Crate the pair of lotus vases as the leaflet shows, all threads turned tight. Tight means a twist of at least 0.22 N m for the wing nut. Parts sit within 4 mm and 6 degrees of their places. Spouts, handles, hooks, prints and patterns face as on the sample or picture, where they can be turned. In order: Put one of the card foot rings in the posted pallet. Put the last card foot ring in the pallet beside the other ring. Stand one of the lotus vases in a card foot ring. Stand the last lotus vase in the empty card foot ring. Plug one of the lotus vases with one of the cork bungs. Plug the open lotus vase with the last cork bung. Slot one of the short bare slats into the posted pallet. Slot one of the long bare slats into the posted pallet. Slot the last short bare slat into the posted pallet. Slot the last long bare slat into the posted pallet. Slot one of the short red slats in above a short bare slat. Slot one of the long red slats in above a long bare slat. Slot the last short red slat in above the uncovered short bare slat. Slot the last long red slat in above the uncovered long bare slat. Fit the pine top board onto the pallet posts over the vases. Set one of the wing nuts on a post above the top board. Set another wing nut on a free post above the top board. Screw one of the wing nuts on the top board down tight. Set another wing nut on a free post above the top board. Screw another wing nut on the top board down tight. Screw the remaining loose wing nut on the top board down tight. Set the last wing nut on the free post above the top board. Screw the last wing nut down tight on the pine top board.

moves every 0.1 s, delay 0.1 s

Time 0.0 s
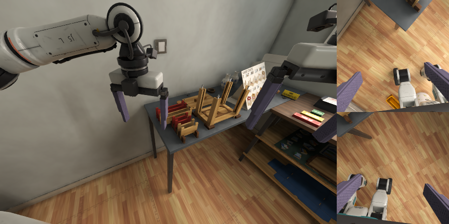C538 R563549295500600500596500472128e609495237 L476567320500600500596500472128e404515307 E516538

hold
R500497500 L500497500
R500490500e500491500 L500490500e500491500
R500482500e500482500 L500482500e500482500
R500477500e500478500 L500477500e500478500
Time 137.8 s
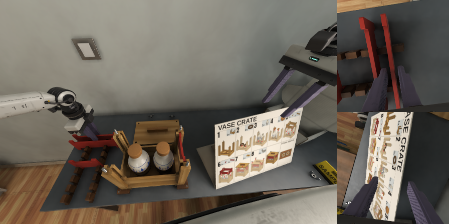C546 R585564317500600500474500597061e628524262 L402629330500600500493500600022e380531265 E488546

hold
hold
hold
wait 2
L500488500
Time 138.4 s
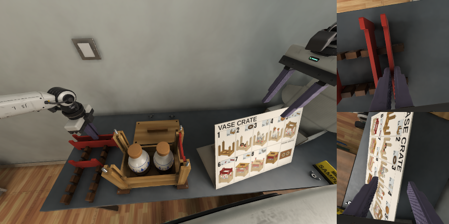C546 R585565317500600500474500597061e628524262 L402629330500600500493500600007e380531265 E488546

L500476500
L500469500e499482497
L500466500e499482496
L500459500e498482494
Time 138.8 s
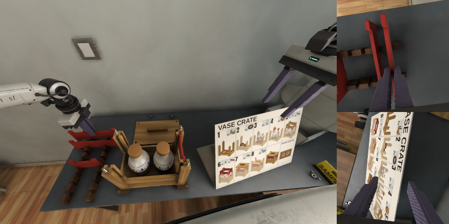C546 R585564317500600500474500597061e628524262 L402616330500600501493499600007e379524263 E488546

L500454499e498481493
L504450499e501477494
L510449498e503478496
L521454495e505480498
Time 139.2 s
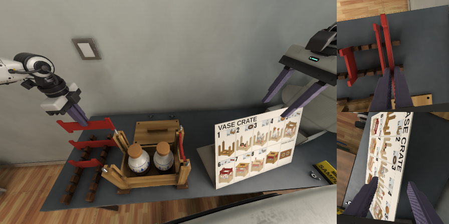C546 R585565317500600500474500597061e628524262 L404595330500600501493499600007e379515260 E488546

L532462492
L541471489
L547477489
L548480488499500500500
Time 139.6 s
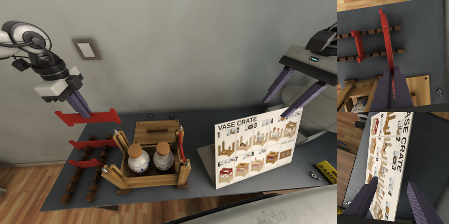C546 R585565317500600500474500597061e628524262 L421581325500600500493500600007e383508261 E488546

L548480489e518483509
L548481488e520482509
L549480488
L549480488
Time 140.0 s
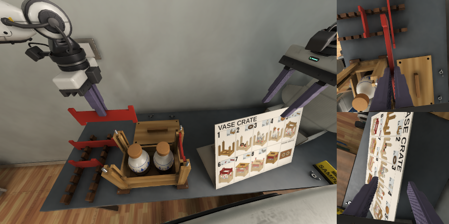C546 R585564317500600500474500597061e628524262 L442572320500600500493500600007e392500265 E488546

L548481489
L548481489
L548481488
L548482488e532484507
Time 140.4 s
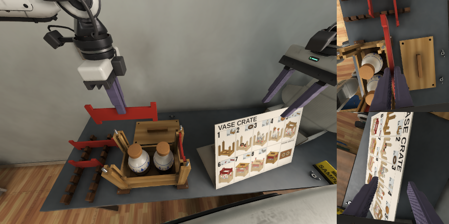C546 R585564317500600500474500597061e628524262 L464564315500600500493500600007e404494269 E488546

L546488489
L531509492
L514529497
L504532500
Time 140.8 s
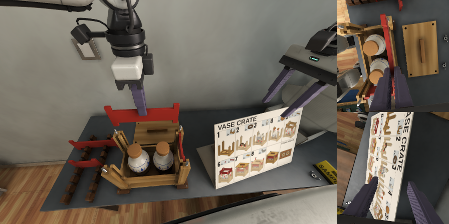C546 R585564317500600500474500597061e628524262 L477567311499600500493500600007e413493273 E488546

L501524500
L500512500
hold
hold
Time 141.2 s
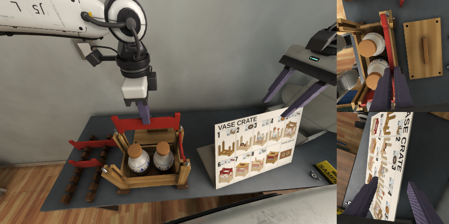C546 R585564317500600500474500597061e628524262 L478573311500600500493500600007e413495275 E488546

hold
L499502500
L498505500501500500500
L498507500
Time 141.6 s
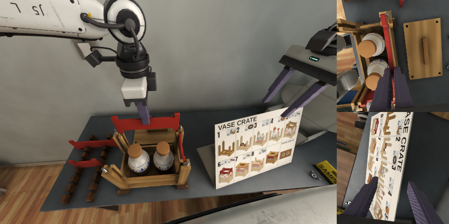C546 R585564317500600500474500597061e628524262 L477574311500600500493500600007e412496275 E488546

L499508500
L500510500
L500512500
L500519500e501505504
